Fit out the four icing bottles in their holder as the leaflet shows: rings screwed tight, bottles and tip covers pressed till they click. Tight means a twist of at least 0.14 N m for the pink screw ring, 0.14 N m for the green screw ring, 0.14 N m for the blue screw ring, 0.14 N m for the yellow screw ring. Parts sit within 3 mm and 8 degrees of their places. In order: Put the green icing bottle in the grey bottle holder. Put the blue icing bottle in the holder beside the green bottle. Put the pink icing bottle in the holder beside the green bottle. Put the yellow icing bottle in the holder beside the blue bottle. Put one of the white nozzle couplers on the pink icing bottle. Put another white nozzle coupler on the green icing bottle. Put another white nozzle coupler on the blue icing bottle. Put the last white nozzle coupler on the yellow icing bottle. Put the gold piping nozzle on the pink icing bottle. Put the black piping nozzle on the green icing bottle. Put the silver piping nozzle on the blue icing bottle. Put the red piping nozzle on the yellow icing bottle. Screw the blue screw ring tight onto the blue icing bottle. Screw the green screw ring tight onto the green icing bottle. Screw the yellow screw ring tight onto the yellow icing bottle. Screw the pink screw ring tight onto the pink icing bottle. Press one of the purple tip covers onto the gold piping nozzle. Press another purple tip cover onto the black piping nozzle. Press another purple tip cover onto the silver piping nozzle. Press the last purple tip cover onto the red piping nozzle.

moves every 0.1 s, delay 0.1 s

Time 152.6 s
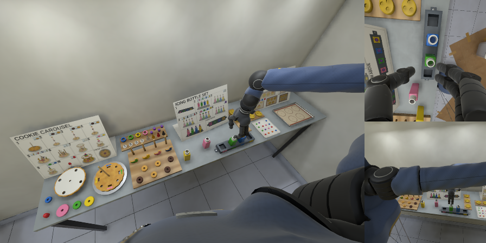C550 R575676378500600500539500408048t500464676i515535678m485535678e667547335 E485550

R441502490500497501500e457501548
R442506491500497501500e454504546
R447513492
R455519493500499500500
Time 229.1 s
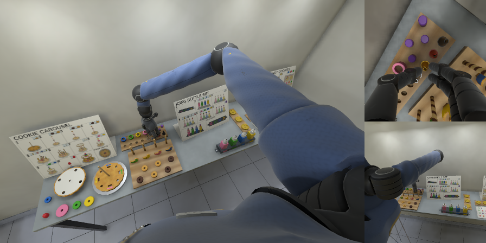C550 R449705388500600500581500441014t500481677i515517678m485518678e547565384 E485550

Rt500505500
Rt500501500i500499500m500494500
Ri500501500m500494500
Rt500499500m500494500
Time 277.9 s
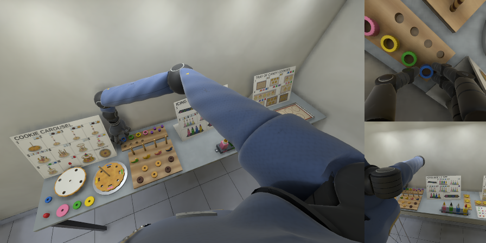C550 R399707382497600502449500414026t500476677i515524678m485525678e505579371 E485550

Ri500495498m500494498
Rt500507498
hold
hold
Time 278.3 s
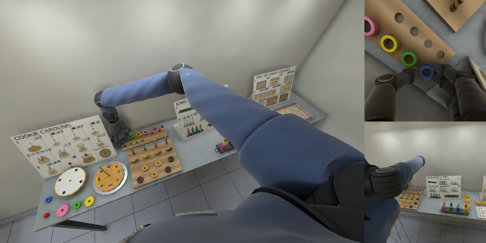C550 R399707382497600502449500414025t500477677i515524678m485525678e505579371 E485550

R502490499
R506480499
R519469500
R534463500500499500500
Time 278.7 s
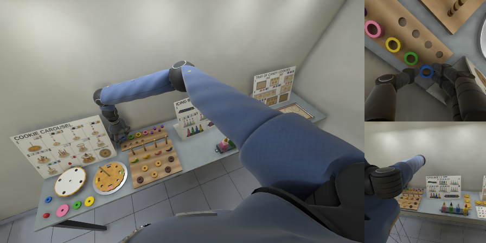C550 R403700382497600502449500414025t500477677i515524678m485525678e510575374 E485550

R548464499499495500500e542476519
R556470499499491500500t500508497i500494498m500493498
R559476499499485499500t500509497i500493498
R561479498499480499500
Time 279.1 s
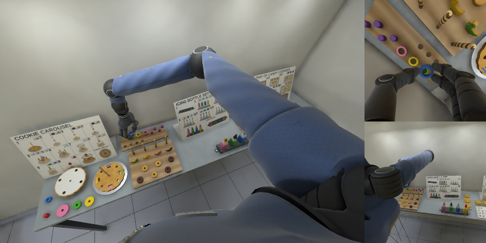C550 R424687383496600503460501408025t500477677i515524678m485525678e532564383 E485550

R561482498499476499500
R563484498499473499500e552478508
R563486498499472499500
R564487499499471499500
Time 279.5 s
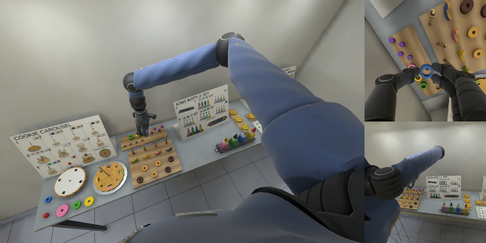C550 R453678382496600501502501400025t500477677i515524678m485525678e556553386 E485550

R564488499499472500500
R564489499499472500500e553483497
R564490498499472499500e552482495
R563490499499472499500e551484492
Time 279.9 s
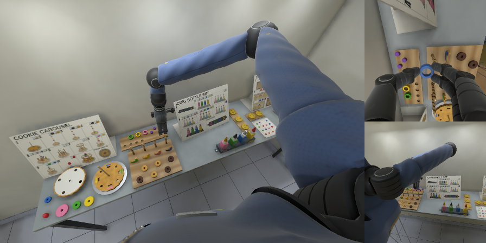C550 R476676382496600500537501407025t500477677i515524678m485525678e581546385 E485550

R564493498499472499500e551488489
R563492499500472500500e551486487
R564493499500472500500e550488484
R563492499500473500500e548487482
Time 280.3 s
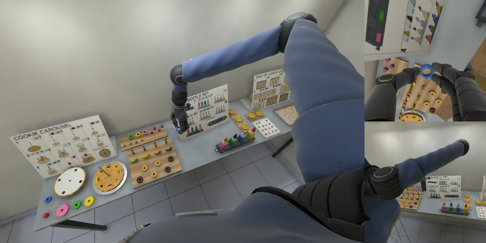C550 R502673382497600498572501430025t500477677i515524678m485525678e605539378 E485550

R563496498499473499500
R563493499500472499500
R564496498500472500500
R564496499500472500500e545495473
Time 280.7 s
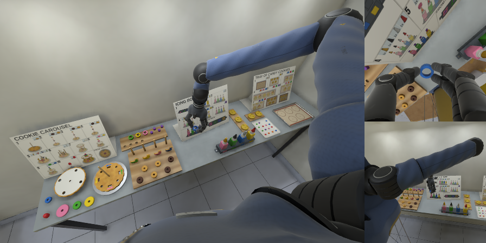C550 R529671382498600497593501464025t500477677i515524678m485525678e629535367 E485550

R564497499500472499500e541493473
R563496499500472499500e540495471
R562497498500472500500e540499468
R562499498500472500500e537500468
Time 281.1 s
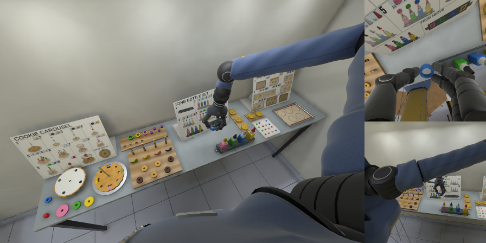C550 R556669382499600496600501505025t500477677i515524678m485525678e650533352 E485550

R563500498500474499500
R562500499500477499500
R561502499500482499500
R562503499500487499500e533515462
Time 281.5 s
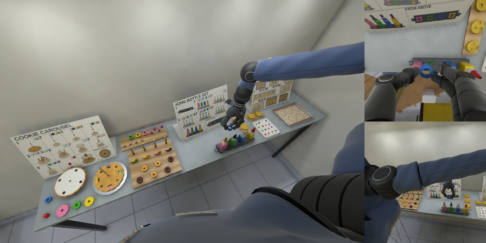C550 R585670383501600496592501540025t500477677i515524678m485525678e667535334 E485550

R558507498501493499500e526518466
R551510498501497499500e521519471
R533511499e511516485
R515511500500500499500
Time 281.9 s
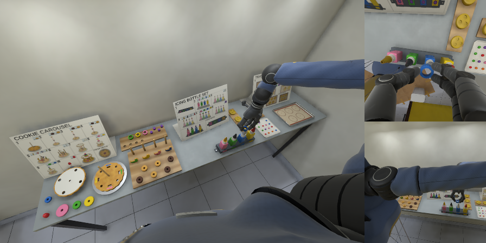C550 R603675383501600497590501544025t500477677i515524678m485525678e678544318 E485550

R503507500
R499502500t500506499i500495499m500494499
R499499498
Rt500506498
